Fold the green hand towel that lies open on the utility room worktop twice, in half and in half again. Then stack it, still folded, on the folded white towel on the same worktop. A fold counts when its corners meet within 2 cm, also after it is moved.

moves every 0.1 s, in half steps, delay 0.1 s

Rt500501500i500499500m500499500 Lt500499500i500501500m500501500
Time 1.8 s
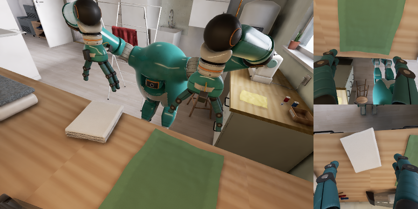C536 R450570379500600500592500460126t500425646i512574647m488574647e410526440 L536570335500600500408500540126t500575645i512426647m488426647e593531380

R506504499500504498500t500509500i500491500m500491500 L506506501500492500500t500491500i500509500m500509500
R517508496500510498500t500512500i500488500m500488500 L514514499500482500500t500488500i500512500m500512500
R529514491500520496500t500511500i500489500m500489500 L520522500500472502500t500489500i500511500m500511500
R542520486501528494500t500508499i500490499m500490499 L522526500500466502500t500492500i500511500m500511500
R548524485501534492500t500506500i500489500m500489500 L524526498500466500500t500493500i500511500m500511500
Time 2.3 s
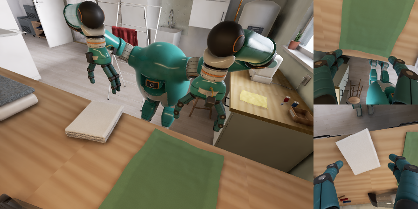C536 R454572377502600500587498450106t500438646i512561647m488561647e412526439 L539573335499600500403499525107t500563646i512439647m488439647e596532380

R550526485499536492500t500506500i500489500m500489500 L524526498500466500500t500494500i500511500m500511500
R550526485499536492500t500506500i500488500m500488500e521498486 L524526500500466502500t500494500i500511500m500511500
R552526485501534492500t500507500i500489500m500489500e523498486 L524526500500464502500t500494500i500511500m500511500
R552524485501534492500t500508500i500489500m500489500e521500486 L524526500500464500500t500493500i500511500m500511500
R550524485499534492500t500509500i500488500m500488500 L524526498498466500500t500492500i500511500m500511500
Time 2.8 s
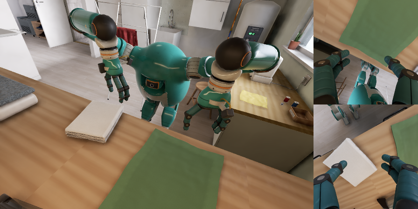C536 R470580372510599498562492422077t500448646i512542647m488542647e419526433 L546581335499600499401498488078t500552646i512457647m488457647e604536382

R548526485499534492500t500509500i500488500m500488500 L524526500498466502500t500491500i500512500m500512500
R550526487501536490500t500509500i500495500m500495500 L524526500500466502500t500491500i500505500m500505500
R552524487501536490500t500509500i500495500m500495500 L524526498500466502500t500491500i500505500m500505500
R550526485499534492500t500511500e527498487 L524528500500464500500t500490500i500503500m500503500
R550526485499534492500t500504499i500495499m500495499e529496489 L524526500500464500500t500500499
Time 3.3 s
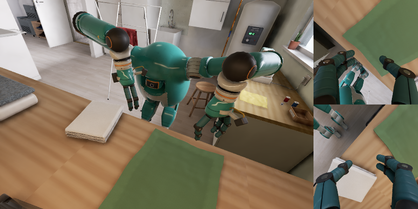C536 R484587368516598494532489406052t500462646i512532647m488532647e426527428 L553588335498600498410497456054t500539646i512467647m488467647e610540385

R552524487499534492500t500515497i500487497m500487497 L524526500500466502500t500490498i500510498m500510498
R550524485501536492500t500504499i500497499m500497499 L524526500500466502500t500495500i500501500m500501500
R550524485501536492500t500513498i500493499m500493499 L524526500500466500500t500495500i500499500m500499500
R550526485499534492500t500497501i500507501m500507501 L524526498500466500500
R550526487499534492500i500506501m500506501 L524526498500464502500
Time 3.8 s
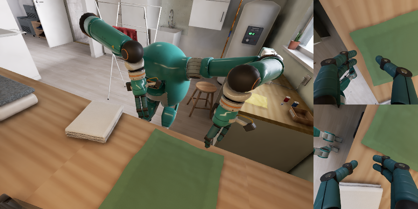C536 R497593364520597488502488401032t500474644i512524645m488524645e433528425 L559595334498600497427496432045t500532645i512471647m488471647e614543387

R552526487501534492500e530514483 L524526500500464502500
R552524485501534492500 L524526500498466500500
R548524485499534492500 L522524500498470500500
R548522487499534492500 L518520500500474502500
R539520490499528492500 L512514499500482500500
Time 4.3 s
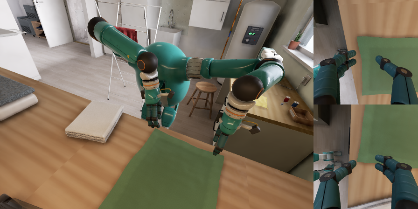C536 R510600360522596481469489406044t500469645i512530646m488530646e442530420 L565602334498600496452495412045t500532645i512470647m488470647e619547390

R525512492498518496500 L506506501500492500500
R510506497500508498500
hold
hold
R500504500 L498502500
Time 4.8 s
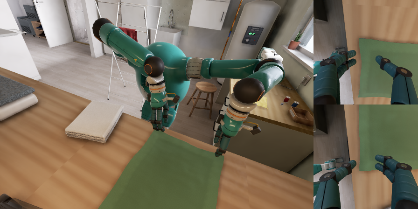C536 R515602358522595478458490410044t500469645i512530646m488530646e448531419 L566603334498600495458495410045t500532645i512470647m488470647e620548391

R500518498 L500516498
R502532496 L500532498
R502536496e507510493 L500536498
R500532498 L500534498
R500528500 L500528500
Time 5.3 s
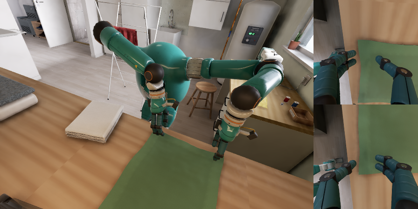C536 R516610358522595478458490410044t500469645i512530646m488530646e449533417 L566610334498600496457495410045t500532645i512470647m488470647e620549390

R500526500 L500524500
R500524500 L502522500
R500522500 L500522500
hold
R500506500 L500504500
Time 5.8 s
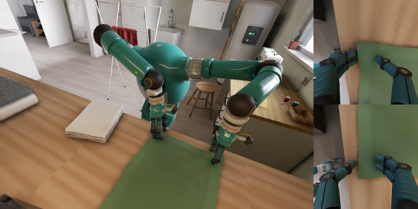C536 R516615358523595478458490410044t500469645i512530646m488530646e449536416 L566615334498600495457495410045t500532645i512470646m488470646e620550390

Rt500499501
hold
Rt500503501i500496501m500497501 Lt500496500i500504500m500504500
R498504498t500504500i500496500m500496500 L498504496t500495500i500505500m500505500
R497502494498500502500t500505500i500495500m500495500 L499504494
R497502492496500502500t500505500i500495500m500495500 L499504494t500495500i500505500m500505500
R497502494496500502500t500505500i500495500m500495500 L499504494498500500500t500495500i500505500m500505500
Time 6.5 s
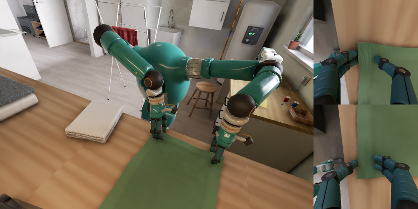C536 R515615357522595477458488410034t500474645i512525647m488526647e449536416 L566615333498600495457495410036t500527645i512474646m488474646e619550389

R497502494496502502500t500505500i500495500m500495500 L497504494498500502500t500495500
R497502494t500505500i500495500m500495500 L497504494498500502500t500495500i500505500m500504500
R497502494498500502500t500505500i500495500m500495500 L499504494t500495500i500504500m500504500
R497502492t500504500i500495500m500495500 L499504494t500495500i500504500m500504500
R497502492t500504500i500495500m500495500 L499504494t500495500i500504500m500504500
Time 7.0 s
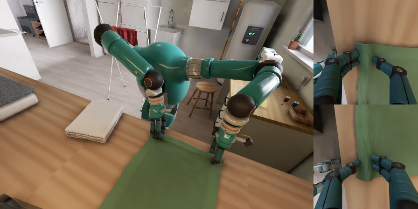C536 R515615355521594475458486411020t500481645i512518647m488519646e449535416 L565615332497600494457493410024t500521645i512479646m488480646e619549389

R497502494t500504500i500495500m500495500 L499504494t500495500i500505500m500504500
R497502494t500505500i500495500m500495500 L499506494t500495500m500504500
R497502494t500505500i500495500m500495500 L499506494t500496500i500505500m500504500
R497502494t500505500i500495500m500495500 L499506494t500496500i500505500m500504500
R497502494t500506500i500495500m500495500 L499506494t500496500i500506499m500504500
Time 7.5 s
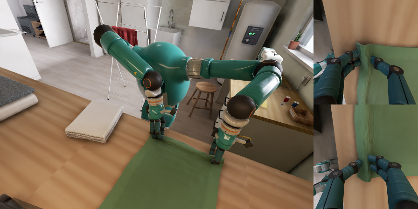C536 R514615354521594475458486411011t500484646i512512647m488514647e449536416 L565615330497600494457493410014t500514645i512482647m488485646e618549388

Rt500504499i500494500m500495500 L499506494t500496500i500506499m500505500
Rt500502499i500494500m500494500 Lt500496500i500506499m500505500
R500504498i500493499 Lt500497501i500505500m500505500
R500502498i500498499m500493499 L502502500t500502501i500505500m500505500
R500500500m500493499 L502500500i500506499m500506499
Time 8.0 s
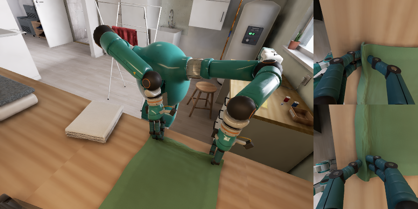C536 R514614353521594475458485411008t500483647i512507647m488510648e449536416 L564615329497600493458493410006t500511645i512486647m488489647e617549387

R500500500m500493499 L500500500i500507499m500507499
R500498500m500493499 L500498500i500507499m500507499
R500496500m500493499 L500494500
R500496500t500515494i500491496m500490495 Li500507499m500507499
Rt500527486i500481491m500482489 Li500507499
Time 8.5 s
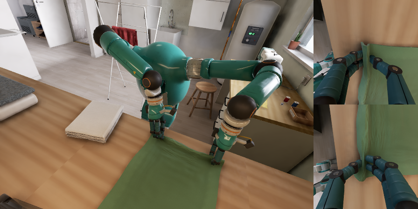C536 R513613353521595475458486411003t500485646i512506646m488504647e449536416 L564614329497600494457493410005t500515646i512492648m488495648e617549387

Rt500535477i500474485m500475483 Li500508499
Rt500534478m500474484 Lt500492497i500507497m500507497
Lt500478490i500516491m500517491
Lt500467481i500525485m500526484
Lt500464478i500528483m500529482
hold
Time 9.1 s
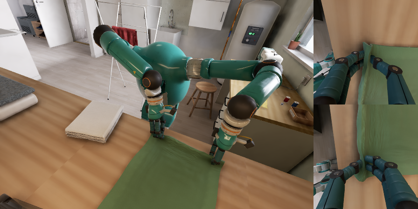C536 R514613353521594475458486411001t500487646i512505646m488504646e449536416 L564614329497600494457493410001t500514646i512495647m488496647e617549387

hold
R503492506502500500500 L503492506
R507480515e503482510 L509480515
R513462529504500498500e502470516 L513462527502500498500
R518446542504500498500 L518446542
R522434546506500497500e488472519 L521434548504500498500
R523428549506500497500e482482514 L523430549
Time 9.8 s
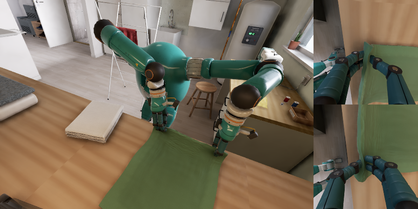C536 R516605359522595477457488410001t500487646i512505646m488504646e449530419 L567606335498600495457494410001t500514646i512495647m488496647e621549392

R520422542506500497500e483490508 L520424542504500498500
R515418536508500497500e489488509 L517420536
R511418527508500497500e495494506 L511416527504500498500
R510416519506498499500e502496504 L508416521504500498500
R503432508504500498500e502502498 L503432508
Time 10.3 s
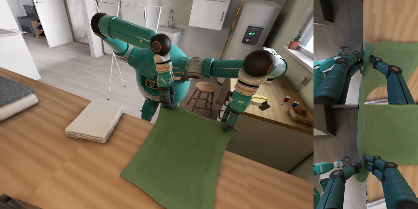C536 R522584370525595483457495410001t500487646i512505646m488504646e446527422 L572585346499600497457497410001t500514646i512495647m488496648e625549397

R498456496500502500500m500475485e502502498 L499456494e483488484
R490494481494502503500 L492494479500500500500
R487532469485502507500 L487534469498500502500
R484558462483502508500 L484556462494500503500
R482564462483502508500 L482566460494500501500
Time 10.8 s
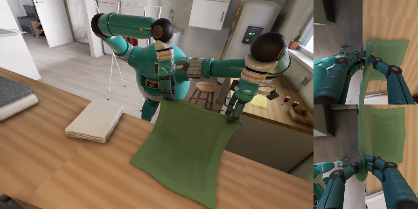C536 R520577367523595479456491411001t500487646i512505646m488504646e446527422 L571578344498600498457497410001t500514646i512495647m488496648e622547394

R485556468485502507500 L483556466494500501500
R490540477490502503500e498504498 L488538475
R495522489494502501500 L495522487
R498508496
L500500500498500502500
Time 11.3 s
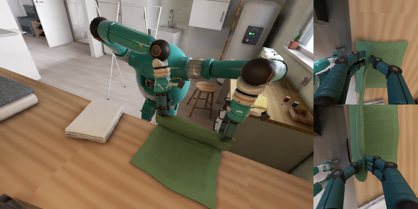C536 R517589360518593468455479413001t500487645i512505646m488504646e445530420 L567591336497600494457493410001t500514646i512495647m488496647e621549391

hold
hold
hold
hold
hold
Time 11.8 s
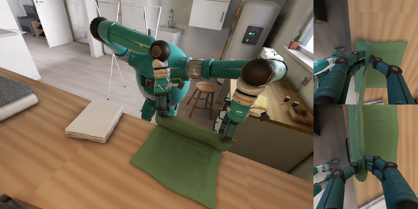C536 R517590360517593468455478413001t500487645i512505646m488504646e445530420 L567591336497600493457492410001t500514646i512495647m488496647e621549392

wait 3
R493506491498500502500 L495506487
R488512479494502503500 L488514475498500500500
R481522464491504505500 L480524460
R476530453489504505500 L473530447496502502500
R473534447487504505500 L470534439494504503500
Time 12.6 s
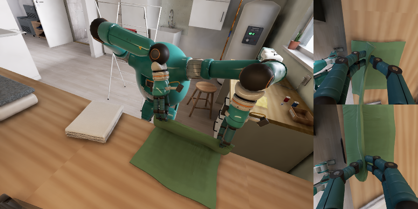C536 R514592355515592464454474415001t500487645i512505646m488504646e445531419 L565593331497600492457492410001t500514646i512495647m488496647e618548388

R471532447485504507500 L470536439i500527484
R471532447485506507500e509514491 L470536439496502502500
R473534449485506507500t500533479 L470534441494504501500e459500468
R478532456487504505500 L475532449494504501500e464500474
R481530466492502503500 L482530462
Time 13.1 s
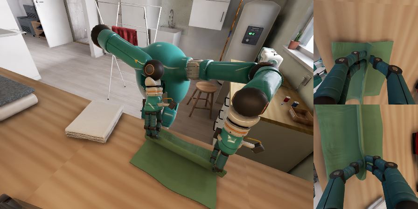C536 R506601340508587452452461421000t500487645i512505646m488504647e446537416 L556603314494599489454487412001t500514646i512495647m488496647e607549379

R486530477 L488530475498500502500
R491524485 L493524485
R497516494 L497514494
hold
L500500500
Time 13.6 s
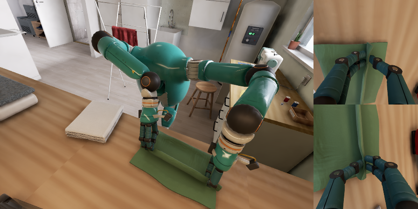C536 R503609334506586449452458423000t500487645i512505646m488504647e447542414 L552610307493599487454485413001t500514646i512495647m488496647e602550375

hold
Rt500532480i500476487m500475485 Lt500466479i500526484m500528483
R498498498t500521488i500488493m500488492 L500500498t500478487i500513491m500514490
R496498496t500496498i500512500m500513499 L498500496t500503498i500488499m500488499
R496498496t500477500i500529501m500529500 L497498494t500522500i500471500m500474500
R496498496t500473501i500531502m500530501 L497498492t500526501i500470501m500468500
R495496491m500524500 L495500489t500522501i500476500m500474500
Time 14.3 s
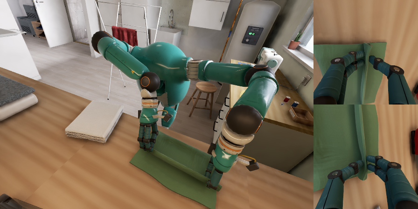C536 R502608333506586449452458423028t500476645i512522647m488521646e446542414 L552610306493599487454485413027t500524645i512479647m488481647e601550374

R493498485t500491500i500510500m500511500 L491500485t500509500i500489500m500487500
R488500477t500498500 L486500479t500502500i500497500m500496500
R485500472 L485500470
R483500468 L483500466
R481500464 L481500464
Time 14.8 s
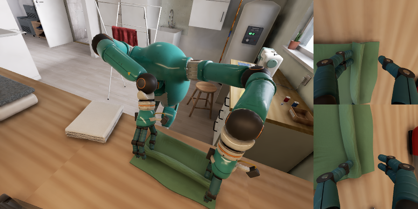C536 R499608328506586449452458423058t500462645i512537647m488537647e447546412 L549610301493599487454485412059t500539646i512463647m488463647e594552370

R480502462 L479500464
R480500462e515516493 L480500462
R481500464 L482500462
R483498466 L483498464
R483494468 L483494466
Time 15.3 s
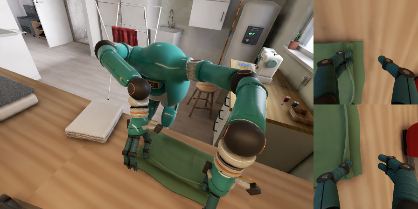C536 R495608319506586449452458423058t500462645i512537647m488537647e450550410 L544610291493599487454485413059t500539646i512463647m488463647e583554366

R485484470 L485486470
R490466481 L490468483
R497450494 L497452494
R503442506498502502500 L503446506
R506450517 L509450515
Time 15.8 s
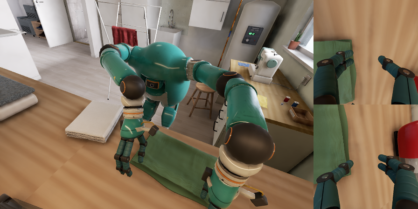C536 R491601313506586449452458423058t500462645i512537647m488537647e455552409 L541603285493599487454485413059t500539646i512463647m488463647e570554363

R510464519500500500500 L510464519
R510478519 L510478519
R507490513 L507490513
hold
hold
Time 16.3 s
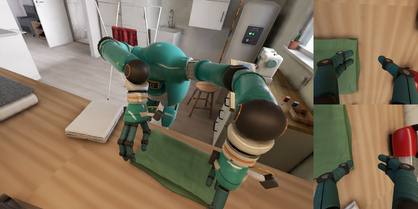C536 R493592317505586449452457423058t500462645i512537647m488537647e453546411 L543595289493599487454485413059t500539646i512463647m488463647e576549365

hold
hold
R503502508502492504500 L489502507502510498500
R507504515503482510500 L478504516502520496500
R510506521503474512500e491488505 L469506525504530496500
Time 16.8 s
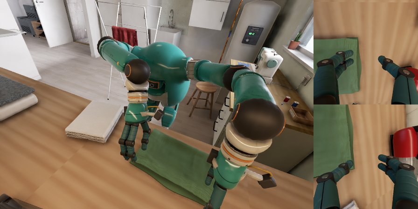C536 R494592318506586450457457421058t500462645i512537647m488537647e452546411 L541595291493599488449486415059t500539646i512463647m488463647e576549365

R511506527503468514500 L465504531504534496500
R511506529504466517500 L463506532505536494500
R511508529504466517500 L461506530505536494500
R511508527505468515500 L461506530506536497500
R511508527505468515500 L461506532506538497500
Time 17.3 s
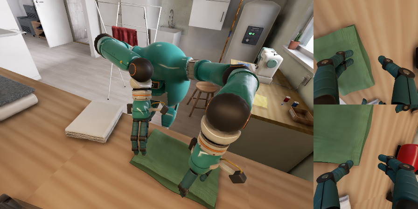C536 R497595326508589455492456411058t500462645i512537647m488537647e449544413 L531597300495600495422493438059t500539646i512463647m488463647e574548365

R513508527504466517500 L463508532505536494500e486490501
R513508529504466517500 L463506530505536494500e482490500
R513506529505468515500 L463504530505536494500
R513508527505468515500 L461506530507536495500
R513508527504466517500 L461508532506538497500
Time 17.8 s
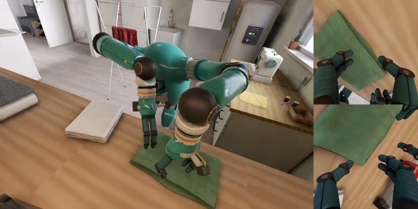C536 R501596334508592461524460411058t500462645i512537647m488537647e448543413 L521598308499600500406499466059t500539646i512463647m488463647e571547365

R513508527504466517500e506492503 L463508532506536497500
R513508529504468517500 L461506532505536494500
R513508529504468517500 L461504530505536494500
R511508527504466517500 L461506530505536494500
R511508527505466515500 L463508530504536496500
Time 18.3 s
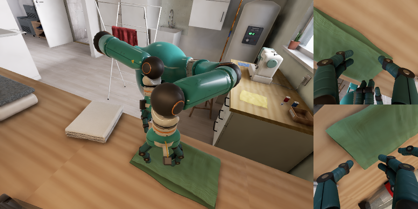C536 R505599342504594467559471425058t500462645i512537647m488537647e449542413 L510600318505600504400505504059t500539646i512463647m488463647e563548365

R513508529505468515500 L463506532506536497500
R513508529504468517500 L463506532507536495500
R513508529504466517500 L461506532505536494500
R514508525505468515500e512496501 L463506530505536494500
R510506521505476513500e510492505 L470504523504528496500
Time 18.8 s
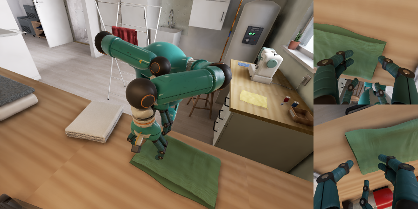C536 R508601350500596471581483444058t500462645i512537647m488537647e450542413 L501602326511599506407508535059t500539646i512463647m488463647e557548365

R506504517503482508500 L478504516502520498500
R503502506502490504500
L498502504
R500500500
hold
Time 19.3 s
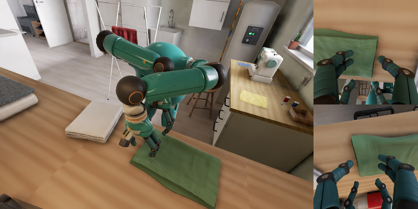C536 R509602352498596473588489454058t500462645i512537647m488537647e452541414 L497603329513599506412509546059t500539646i512463647m488463647e553548365

R500502502 L498502500
R501516506 L496516500
R503532512 L494530499
R505536513 L494536497
R503532510 L496534498
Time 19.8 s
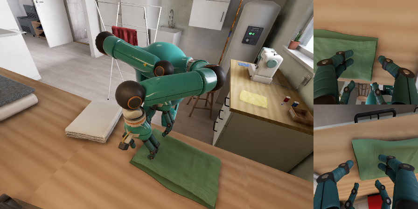C536 R510607355498596473588489454058t500462645i512537647m488537647e450542413 L496608329513599506412509546059t500539646i512463647m488463647e552551364

R501528506 L498530500
R502526502 L500524500
R500524500 L500524500
R500522500 L500522500
R500514502 L500512500
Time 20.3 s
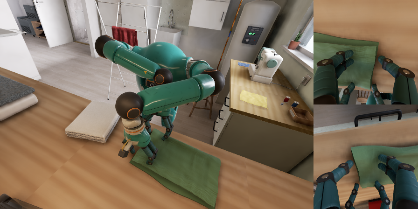C536 R510614355498596473588489453058t500462645i512537647m488537647e450545412 L496614329513599506412509546059t500539646i512463647m488463647e553554363

hold
hold
R504504498500500500500t500504500i500496500m500496500 L502502498t500496500i500504500m500505500
R506504499t500505500i500495500m500495500 L504502496500502498500t500495500i500505500
R506504497498500498500i500495500m500495500 L506502497t500495500i500505500m500505500
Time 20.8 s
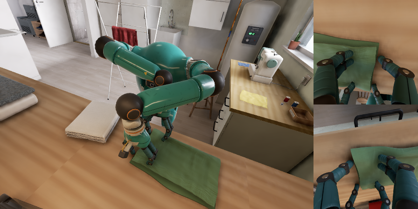C536 R510614355498596473588489453054t500464645i512535647m488535647e450546412 L496615329514599506412510547054t500536646i512465647m488465647e553554363

R506504497t500505500i500495500m500495500e502496502 L506502497500500498500t500495500i500505500m500506500
R506504497498500496500t500505500i500495500m500495500 L506502497t500495500i500505500m500506500
R506504497t500505500i500495500m500495500 L506502497498500498500t500495500i500505500m500506500
R506504497498498496500t500505500i500495500m500495500 L506502497t500494500i500505500m500506500
R506506497498498496500t500505500i500495500m500495500 L506502497500500498500t500494500i500505500m500506500
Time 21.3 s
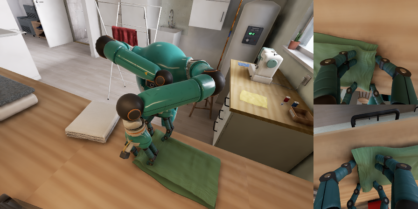C536 R512614354500596472587486453043t500468646i512530647m488528647e451545412 L497615328516599505412512547042t500530646i512470647m488472647e553554363

R506506497498500496500t500505500i500495500m500495500 L506502497498500496500t500494500i500505500m500506500
R508506497498500496500t500505500i500495500m500495500 L504502496498500496500t500494500i500505500m500507499
R508506497498500496500t500505500i500495500m500495500 L504502496t500494500i500505500m500507499
R506506497t500505500i500495500m500495500 L506502497500500498500t500494499i500505500m500506499
R506506497t500505500i500495500m500495500 L506502497t500494500i500505500m500506500
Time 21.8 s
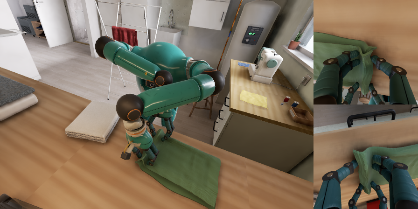C536 R513614354503595470587483454030t500475645i512523647m488521647e450546412 L499615328518598504413514546025t500521646i512477646m488480647e553554363

R508504497t500505500i500495500m500494500 L504502496t500495500i500505500m500505500
R508504497t500504500i500495500m500494500 L506504497t500495500i500504500m500505500
R506504497t500505500i500495500m500494500 L506504497t500494500i500504501m500506500
R506504499t500505500i500495500m500494500 L504504496t500494500i500504501m500506500
R506504499t500505500i500496500m500494499 L506504497t500493499i500504500m500506499
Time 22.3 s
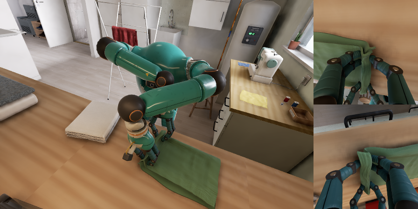C536 R515615353503595470587482454017t500481645i512516646m488514647e452547411 L500615327519598504413515546014t500516646i512483646m488486647e554554363

R504502498t500505500i500496500m500493499 L506502497t500498499i500505500m500507499
R504502498t500506499i500496500m500493499 L504502496i500505500m500502499
R502500500t500502499i500496500 L502500498i500505500
R502498500i500496500m500498499 L500498498i500505500
R502498500i500495500 L498498500i500506499
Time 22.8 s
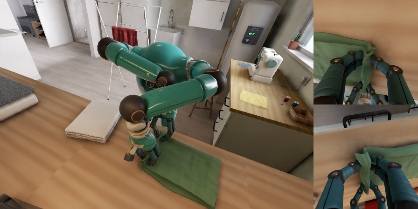C536 R516614352504595470587482454013t500481646i512512647m488511648e453547411 L502614326519598504413515546013t500517647i512487647m488487647e554554363

R500498500i500495500 L498496500i500506499
R500496500t500502499i500494500 L500496500t500490496i500506498m500506498
R500496500i500493499 L500496500t500477489i500516493m500516493
Ri500492499 Lt500467481i500524487m500525488
Ri500492499 Lt500465478i500526485m500526486
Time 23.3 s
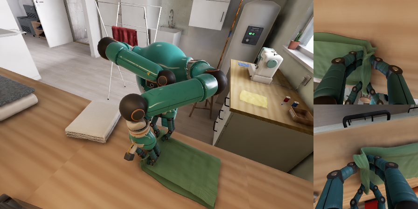C536 R516613352503595470587482454011t500481646i512508648m488511647e453547411 L501613326519598504413515546008t500514646i512490646m488489646e554553363

Ri500492499 L498500500i500525487m500524488
Rt500515494i500489494m500489495
Rt500527487i500480488m500479490
Rt500535479i500473482m500473485
R500500502t500534480i500474484
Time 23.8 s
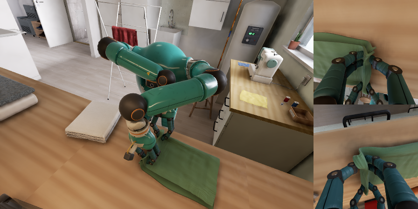C536 R516613352503595470587482454005t500484645i512504647m488508645e453547411 L501613326519598504413515546006t500514645i512491646m488491645e554553363

Rm500476487
R498496504 L496496502
R487482509502500502500 L487482507502500504500e492486503
R474464516503500506500 L473464513501500506500
R460444522505500509500e478462516 L458444520503500506500
R453428525507500511500e478450524 L451428523505500509500
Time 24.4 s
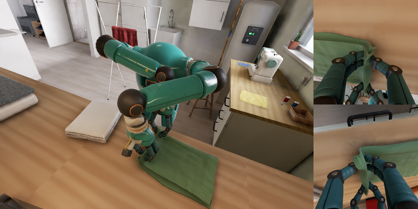C536 R512609354501596471587485454004t500484645i512504647m488507645e450544412 L498609328516599505412512547005t500514645i512491646m488491645e553551364

R455418524507500513500 L454416522505500511500
R468420519507500513500 L466420517505500511500
R487434509505500509500 L485434507505500511500
R506460497500498502500 L507460495
R532500485493498489500 L532498483
